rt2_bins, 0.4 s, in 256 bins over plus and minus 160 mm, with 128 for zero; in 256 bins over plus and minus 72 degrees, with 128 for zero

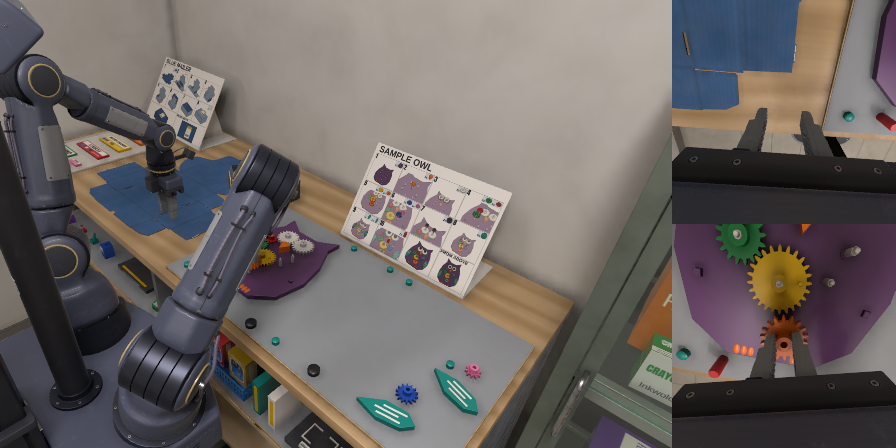R 435 59 76, 0 0 -100, 35 -94 0, 18. L 375 332 112, 0 0 -100, 0 -100 0, 38. Base. Camera -141 -694 799, 65 53 -55, 67 -74 7

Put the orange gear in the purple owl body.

0 127 128 125 128 128 129 255 128 128 128 128 128 128 166 128 128 128
